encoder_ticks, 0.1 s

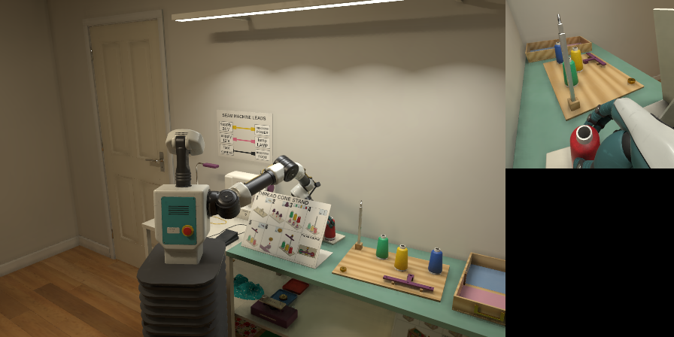R joints -49 133 63 -82 75 -5, 416 -658 101, 19 -58 -79, -95 -31 0, 40, tips 16 19 124, 23 73 125, 6 73 125, -10 43 56, -22 42 51. Torso joints 252. Base. Camera -1525 -406 912, 96 7 -26, 7 -100 -2
1485,3565,2763,1115,2905,1993,40,16,19,124,23,73,125,6,73,125,-10,43,56,-22,42,51,252,0,0,2048

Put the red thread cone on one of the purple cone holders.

1485,3565,2763,1115,2904,1993,41,16,17,124,23,75,125,6,75,125,-10,43,56,-21,41,52,252,0,0,2048
